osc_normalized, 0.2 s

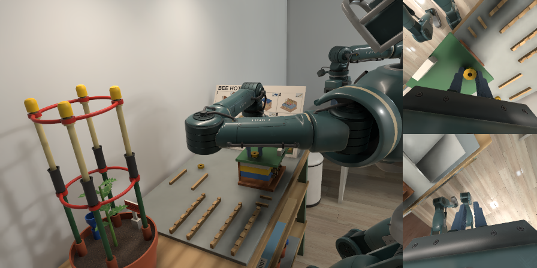R 329 -228 194, 0 1 -100, 3 -100 -1, 18. L 369 191 141, -1 0 -100, 53 85 0, 27. Base. Camera -236 798 566, 77 -51 -37, -58 -80 -11

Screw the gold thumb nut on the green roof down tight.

[0.000, 0.000, 0.000, 0.000, 0.000, 0.000, 0.68, 0.000, -0.001, 0.000, 0.010, -0.002, -0.494, 0.61, 0.000, 0.000, 0.000]
